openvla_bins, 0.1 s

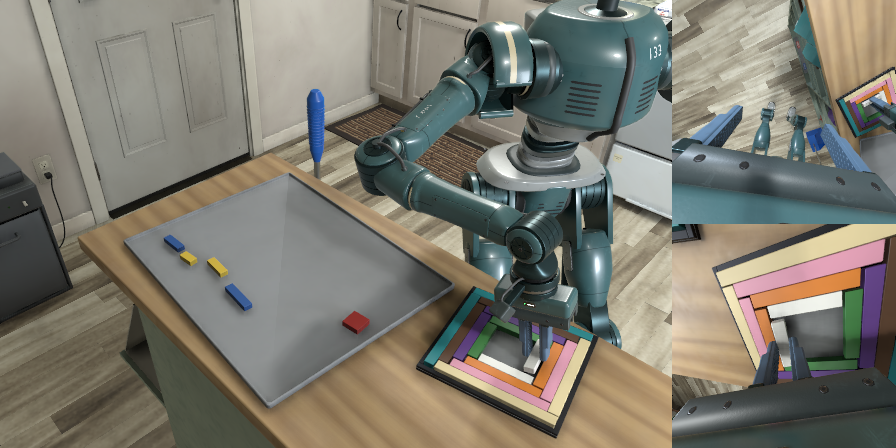R 316 198 923, 18 86 48, -81 -15 57, 16. L 663 -70 806, 0 81 59, -99 9 -12, 110. Base. Camera 1602, 0 -81 -59

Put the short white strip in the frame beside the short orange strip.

129 129 128 128 128 128 23 128 128 128 128 128 128 255 128 128 128
